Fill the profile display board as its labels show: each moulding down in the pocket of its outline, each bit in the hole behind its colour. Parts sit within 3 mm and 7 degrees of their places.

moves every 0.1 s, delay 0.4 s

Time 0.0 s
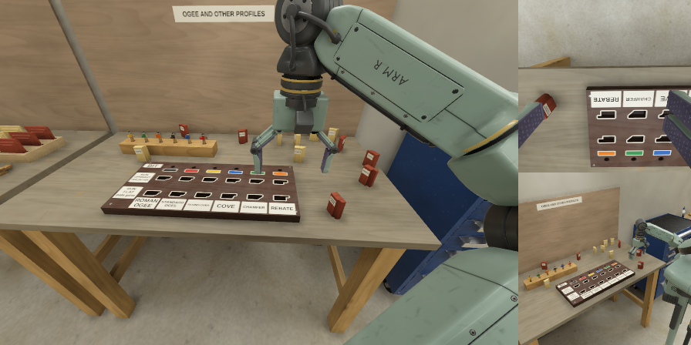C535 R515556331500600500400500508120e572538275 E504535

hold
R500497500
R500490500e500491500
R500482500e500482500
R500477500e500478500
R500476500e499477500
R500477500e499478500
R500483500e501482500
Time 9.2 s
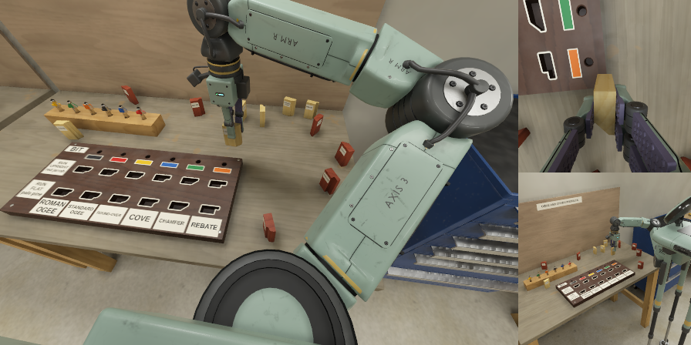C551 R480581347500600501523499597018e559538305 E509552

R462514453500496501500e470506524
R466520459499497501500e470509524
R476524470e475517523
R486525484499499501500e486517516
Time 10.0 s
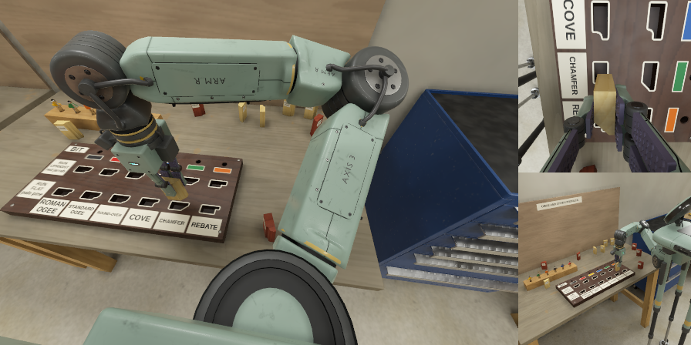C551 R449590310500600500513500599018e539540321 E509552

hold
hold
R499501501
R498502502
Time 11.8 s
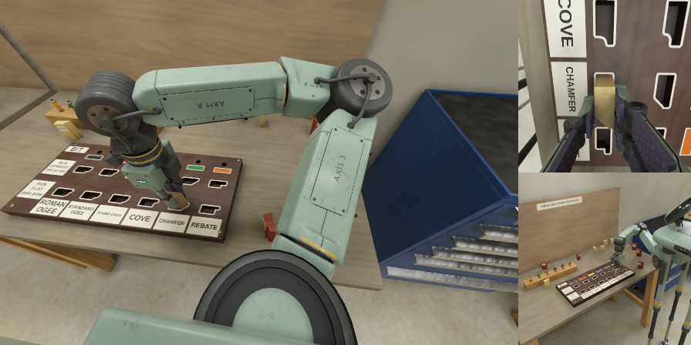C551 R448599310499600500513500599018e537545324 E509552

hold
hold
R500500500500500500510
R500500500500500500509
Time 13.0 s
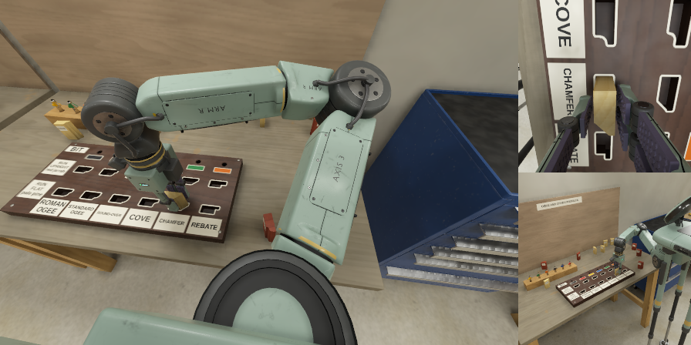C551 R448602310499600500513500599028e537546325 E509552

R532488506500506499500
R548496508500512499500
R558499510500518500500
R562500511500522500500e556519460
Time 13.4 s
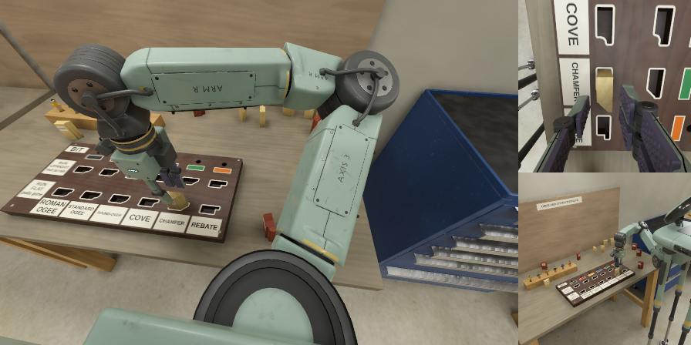C551 R448590310499600500513500599033e537541323 E509552

R565500511499524499500e554514450
R562500511499523499500e547500439
R562500511500523499500e540501438
R564500511500524499500e532497434
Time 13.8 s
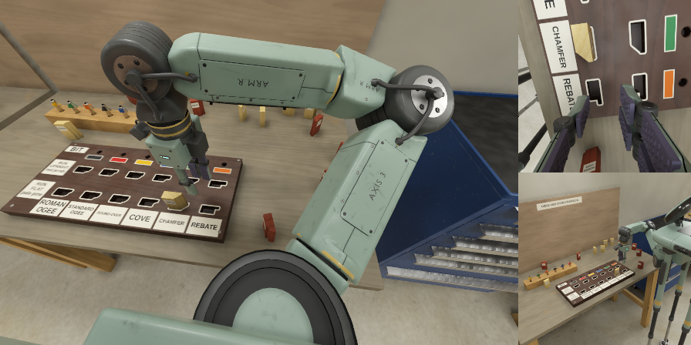C551 R467586313499600501530500596033e556544312 E509552

R564501511500524499500e524496436
R563501511500523499500e517500444
R564502512500523499500e510494445
R562504511500522499500e505494453
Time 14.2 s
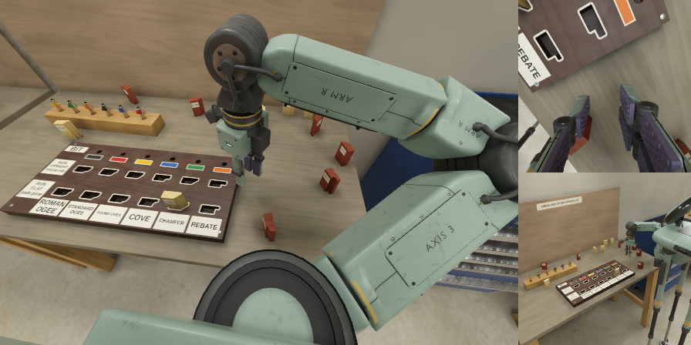C551 R495586318499600500561500579033e577548287 E509552

R561506511500520498500
R550510509500514498500
R535514507501507499500
R520512505
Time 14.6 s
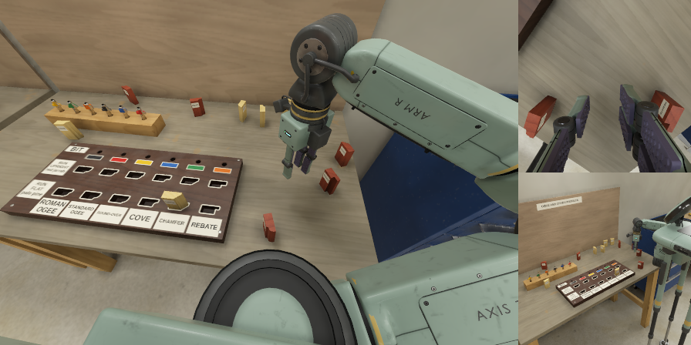C551 R523587322499600500585501553033e585547260 E509552

hold
hold
R499500500
hold
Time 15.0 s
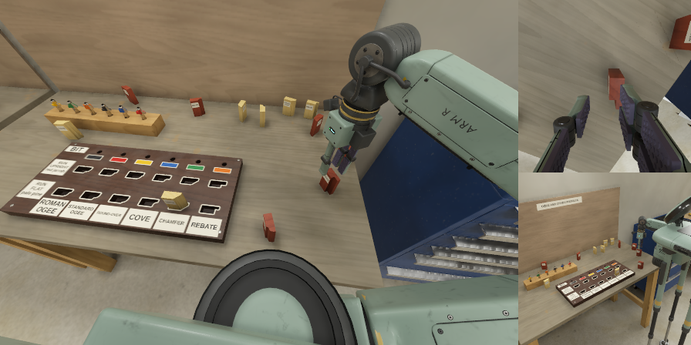C551 R545591326500600500594500533033e587550249 E509552

hold
R502508500
R503517499499500500500
R502521499
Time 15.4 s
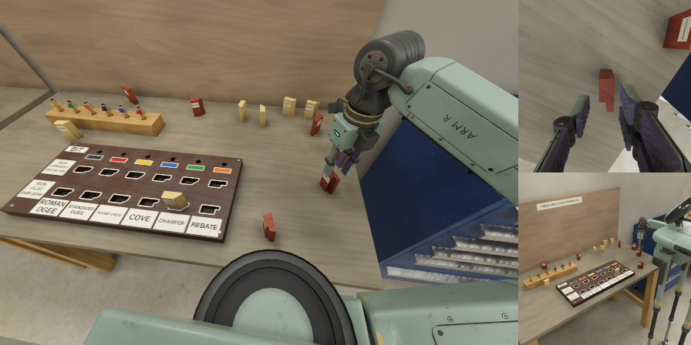C551 R547592326500600501594500533033e588551248 E509552

R500521500
R500516500
R500511500500500500467
R500506500
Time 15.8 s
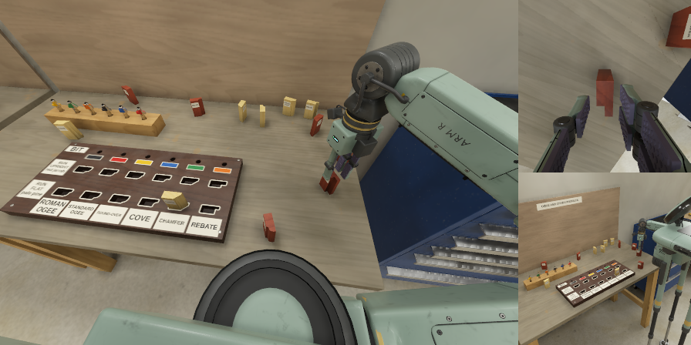C551 R547597326500600500594500533033e588553248 E509552

hold
R500501500
hold
hold
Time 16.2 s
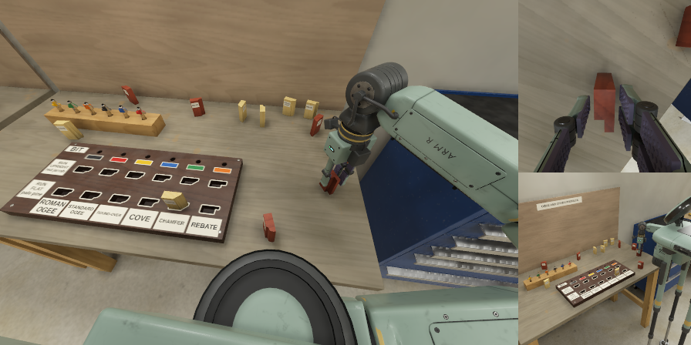C551 R547603326500600499594500533030e589556247 E509552

R498487500500499500500
R494473500500496500500
R484462500500490500500
R473460500500484500500
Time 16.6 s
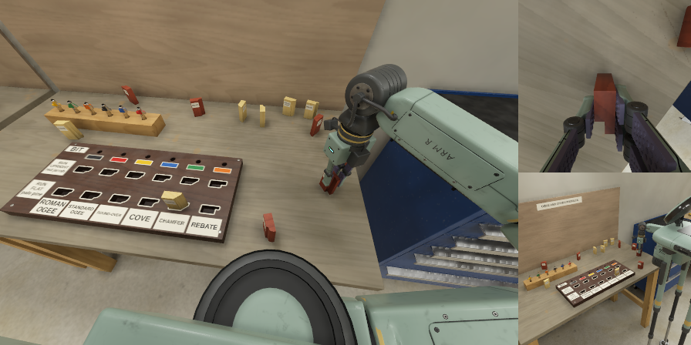C551 R547603326500600500594500533018e589557247 E509552

R460464500500480500500
R450473500500478500500
R442482501500476500500
R438490501500475501500
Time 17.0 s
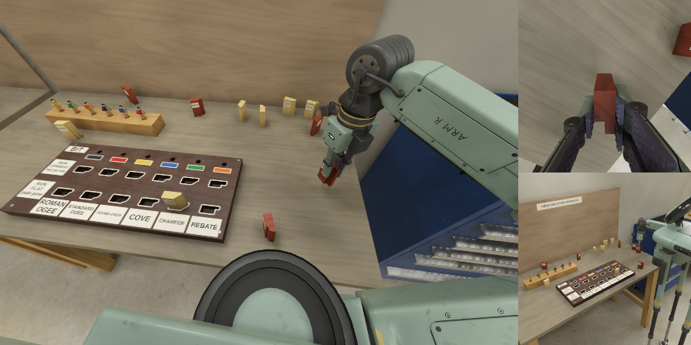C551 R542591326500600500590500543018e588552250 E509552

R435496500499474501500
R437500500500475501500
R436504501500474501500
R437507501500475501500
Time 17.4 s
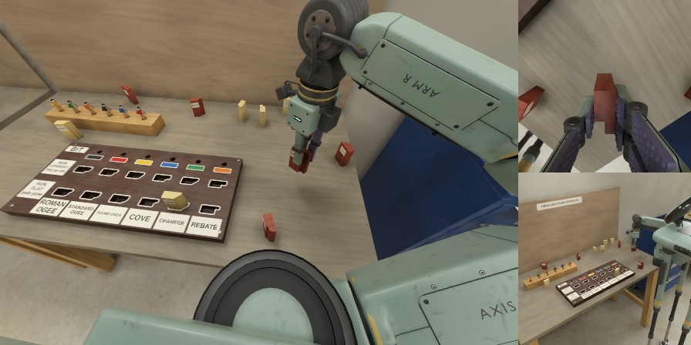C551 R520580326501600501570499571018e583544264 E509552

R440513501500477501500
R446519501501481501500
R462524501501488501500e476509533
R479525500500494501500e488523527
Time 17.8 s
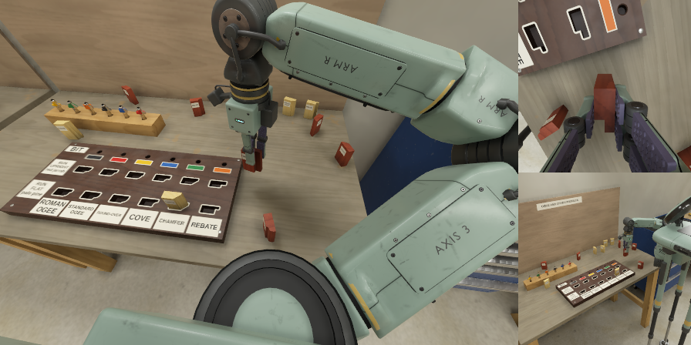C551 R492580326501600500538499593018e573539286 E509552

R492519500e497522516
R498512500e500511506
R500505500e501504501
hold
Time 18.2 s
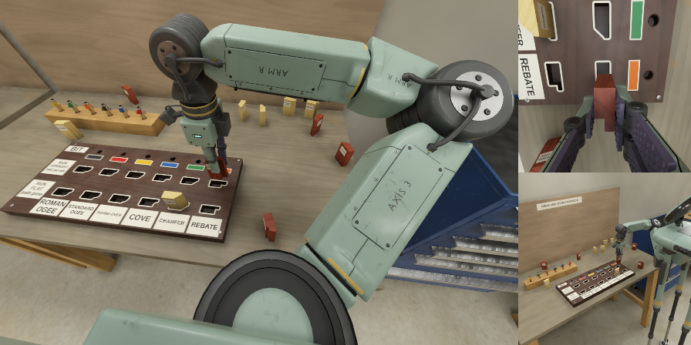C551 R472589327501600501515499599018e559538305 E509552

hold
hold
R501501501500500501500
R501503501500500504500
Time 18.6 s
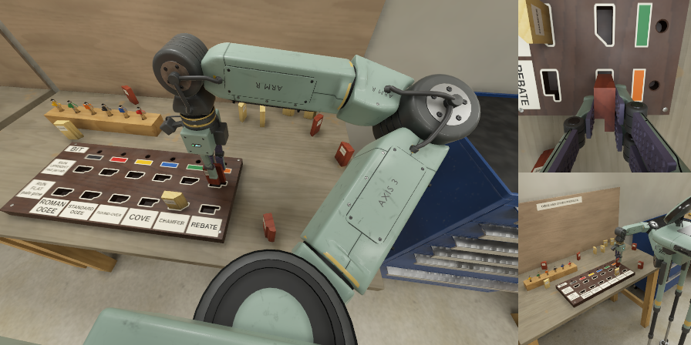C551 R471593327500600500514500599018e559544309 E509552

R501504500500500505500
R501505500
R500505500
R500505500
R500505500
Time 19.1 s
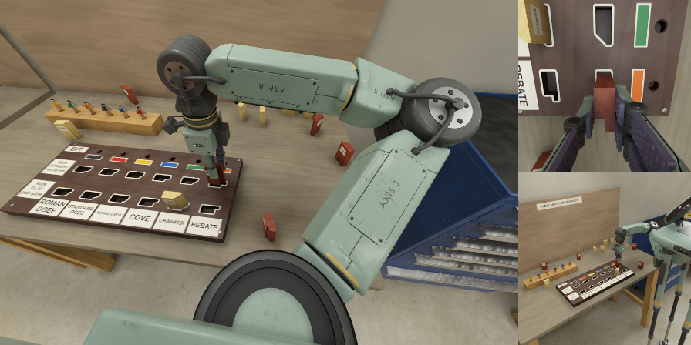C551 R471594327497600500514500599018e560546309 E509552

R500505500
R500506500
R500506500
R500505500
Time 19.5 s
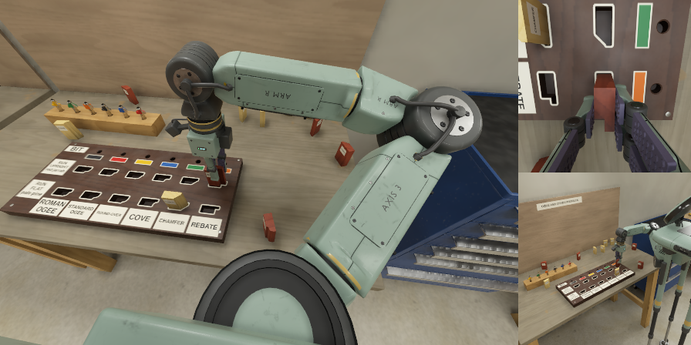C551 R471596327495600501514500599018e562548308 E509552

R500505500
R500504500
hold
hold
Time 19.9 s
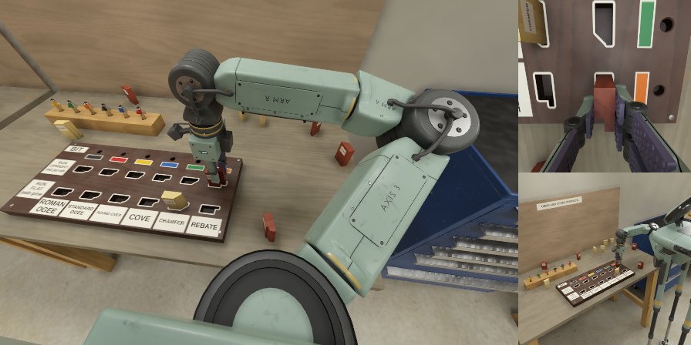C551 R471599327495600501514500599018e562549309 E509552

R500501501500500500510
R500501501500500500509
hold
hold
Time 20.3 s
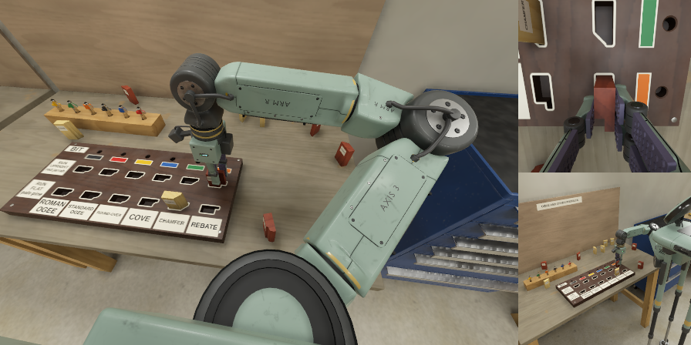C551 R471600327495600501514500599018e562550309 E509552

hold
hold
R500493500500500500506
R500480499
